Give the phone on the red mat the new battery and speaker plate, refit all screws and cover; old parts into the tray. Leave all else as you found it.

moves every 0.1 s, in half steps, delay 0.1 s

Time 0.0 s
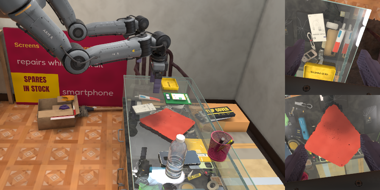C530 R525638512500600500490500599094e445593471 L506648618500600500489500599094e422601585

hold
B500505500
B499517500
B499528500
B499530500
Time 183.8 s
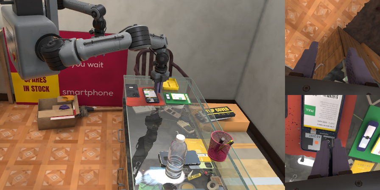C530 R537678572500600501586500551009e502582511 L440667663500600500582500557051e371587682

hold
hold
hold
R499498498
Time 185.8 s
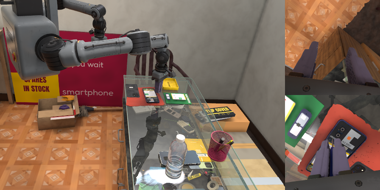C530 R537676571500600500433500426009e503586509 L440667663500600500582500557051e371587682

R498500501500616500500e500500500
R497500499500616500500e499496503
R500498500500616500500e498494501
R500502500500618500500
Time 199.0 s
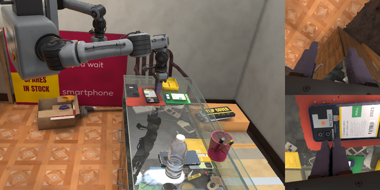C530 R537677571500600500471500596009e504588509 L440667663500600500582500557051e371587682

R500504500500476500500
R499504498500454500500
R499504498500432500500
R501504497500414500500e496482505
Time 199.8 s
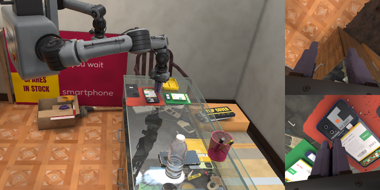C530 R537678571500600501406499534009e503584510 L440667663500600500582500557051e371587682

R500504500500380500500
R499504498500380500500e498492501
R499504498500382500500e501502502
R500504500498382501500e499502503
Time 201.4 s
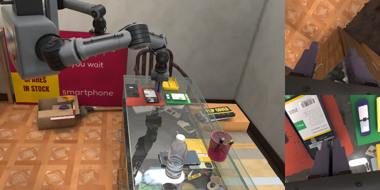C530 R537678572500600500599500511009e502581511 L440667663500600500582500557051e371587682

R499504498500394500500
R499504498500410500500
R497504499500446500500
hold
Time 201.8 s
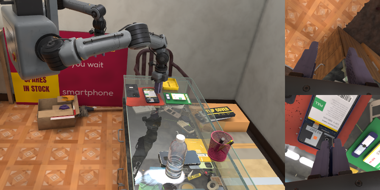C530 R537678572500600500562500579009e501579512 L440667663500600500582500557051e371587682

R499504498498496501500
hold
R499504498500500500500
hold
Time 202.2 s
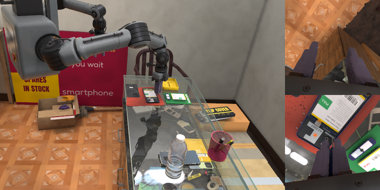C530 R537678572500600500555500584009e501579512 L440667663500600500582500557051e371587682

hold
hold
hold
hold
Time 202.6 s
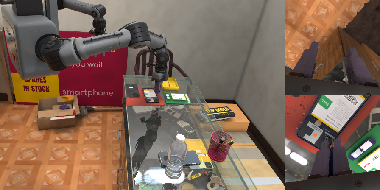C530 R537678572500600500555500584009e501579512 L440667663500600500582500557051e371587682

R497498499
R497492499
R500488500
R503488501
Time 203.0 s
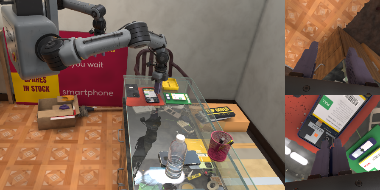C530 R536677571500600500555500584009e501579512 L440667663500600500582500557051e371587682

R501492502
R496496500
R480498502
R463500503
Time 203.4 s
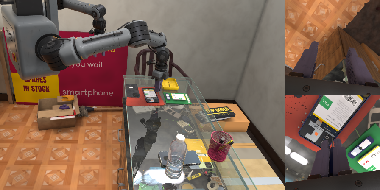C530 R536675572500600500555500584009e501578512 L440667663500600500582500557051e371587682

R446502505
R439502507
R442502507
R450502505
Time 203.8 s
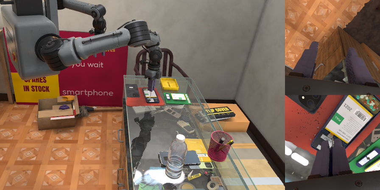C530 R525675573500600500555500583009e501576509 L440667663500600500582500557051e371587682

R470506503
R488512502
R499514503
R505510502
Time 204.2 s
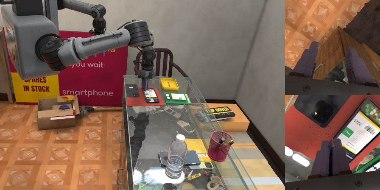C530 R518677574500600500555500583009e501577508 L440667663500600500582500557051e371587682

R507504501
R507500501
R505496502
R505494502
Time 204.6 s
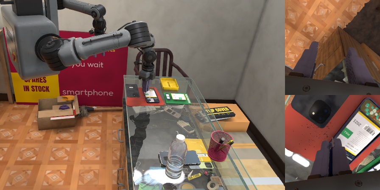C530 R519678574500600500555500583009e501577509 L440667663500600500582500557051e371587682

R503486501
R500480500
R500486500
hold
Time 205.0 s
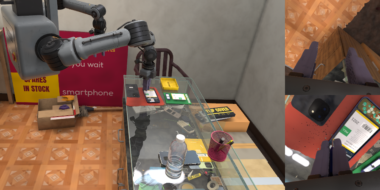C530 R520675574500600500555500583009e501576508 L440667663500600500582500557051e371587682

hold
R502500503500528500500
R503500510500560500500
R505500513500586500500
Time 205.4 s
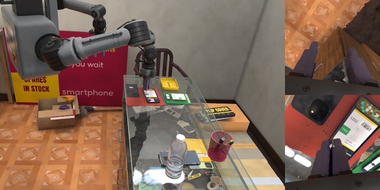C530 R520675574500600500558500582009e501576508 L440667663500600500582500557051e371587682

R507500517500602500500
R510500517500610500500
R510500517500612500500
R507500517500610500500e499506519
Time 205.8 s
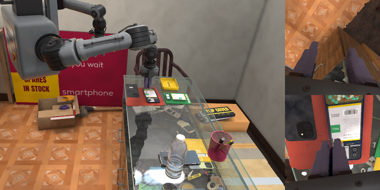C530 R521675577500600500597500526009e502582511 L440667663500600500582500557051e371587682

R507500517499610498500e496498521
R510500517499612498500e496498521
R507502517500612500500e496502518
R507500517502612499500e496500518
